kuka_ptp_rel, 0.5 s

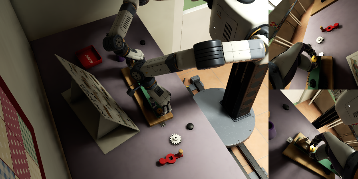R joints 93 24 -102 72 124 -101 -138, 524 -118 80, 5 14 -99, -100 -4 -5, 24, tips 16 26 124, 24 64 125, 6 65 125, -10 43 56, -22 42 50. L joints 115 6 -142 81 125 -89 172, 526 157 70, 1 0 -100, 52 -85 1, 24, tips 15 -27 124, 24 -66 125, 6 -66 126, -10 -43 56, -22 -42 51. Torso joints 618. Base. Camera 866 853 1252, -19 -57 -80, -92 39 -6

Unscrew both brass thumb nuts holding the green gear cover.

R: PTP_REL {A1 -0.15, A2 6.67, A3 0.68, A4 5.90, A5 3.92, A6 12.53, A7 20.89}
R: GRIP(35.2)
R: SET_thumb({thumb_x -0.1, thumb_y -2.8, thumb_z 0.1})
R: SET_index({index_x -0.9, index_y 5.1, index_z 0.1})
R: SET_middle({middle_x -0.1, middle_y 5.1, middle_z 0.0})
R: SET_ring({ring_x 0.5, ring_y -1.6, ring_z 7.0})
R: SET_little({little_x 0.5, little_y -2.5, little_z 6.0})
L: PTP_REL {A1 -2.53, A2 6.81, A3 10.09, A4 10.96, A5 -22.28, A6 -2.22, A7 -9.59}
L: GRIP(35.2)
L: SET_thumb({thumb_x -0.2, thumb_y 3.9, thumb_z 0.0})
L: SET_index({index_x -1.0, index_y -4.2, index_z 0.0})
L: SET_middle({middle_x -0.2, middle_y -5.1, middle_z -0.1})
L: SET_ring({ring_x 0.2, ring_y 2.5, ring_z 7.6})
L: SET_little({little_x 0.5, little_y 2.0, little_z 6.0})
